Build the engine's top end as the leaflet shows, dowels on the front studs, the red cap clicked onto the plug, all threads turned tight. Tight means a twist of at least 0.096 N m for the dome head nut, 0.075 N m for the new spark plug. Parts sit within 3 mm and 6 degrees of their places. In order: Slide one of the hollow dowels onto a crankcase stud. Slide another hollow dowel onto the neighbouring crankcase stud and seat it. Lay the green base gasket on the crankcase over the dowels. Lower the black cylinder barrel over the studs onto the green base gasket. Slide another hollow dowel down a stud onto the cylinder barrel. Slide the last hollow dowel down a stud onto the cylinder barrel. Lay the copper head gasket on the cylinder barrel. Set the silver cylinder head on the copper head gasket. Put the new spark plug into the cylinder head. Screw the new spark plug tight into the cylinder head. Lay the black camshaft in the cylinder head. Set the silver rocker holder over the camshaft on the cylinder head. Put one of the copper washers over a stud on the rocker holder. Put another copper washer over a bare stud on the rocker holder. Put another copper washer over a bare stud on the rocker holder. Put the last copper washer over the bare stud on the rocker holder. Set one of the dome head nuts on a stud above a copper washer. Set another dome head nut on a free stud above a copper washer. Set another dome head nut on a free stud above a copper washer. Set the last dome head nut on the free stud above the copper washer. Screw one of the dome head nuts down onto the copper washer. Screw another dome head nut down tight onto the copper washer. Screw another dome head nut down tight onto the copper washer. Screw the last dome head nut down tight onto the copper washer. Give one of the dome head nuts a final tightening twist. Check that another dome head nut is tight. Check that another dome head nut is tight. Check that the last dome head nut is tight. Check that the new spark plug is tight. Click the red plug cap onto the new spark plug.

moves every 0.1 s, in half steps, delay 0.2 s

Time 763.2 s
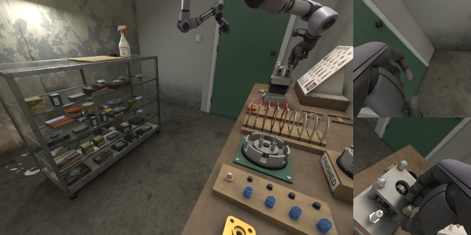C527 R656529460499600500530501595025t515527624i522567626m505566625r489540566l473537559e575458426 L605488634500600500406500467013t515473609i523434610m505457574r489460566l473463559e514472600

hold
Rt500502500i500496499m500497500
Rt500504500i499494499m500496500
Ri500495500m500496500
Rt500504500i500497500m500496500
Rt500503500i500497500m500496500
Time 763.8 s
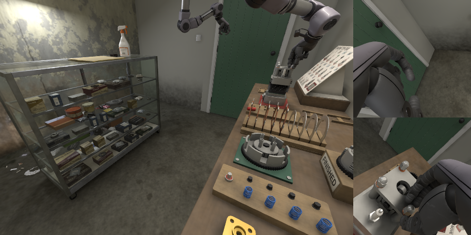C527 R656529459499600500527500596020t515528624i522563625m505564625r489540566l473537559e576458426 L605488634500600500406500467013t515473609i523434610m505457574r489460566l473463559e514472600

Rt500503500i500496500m500496500
Rt500504500i500496500m500495500
Ri500501500m500495500
Rt501500500i500499500m500499500
Rt502514495i499492497m500494497r500500499l500500499
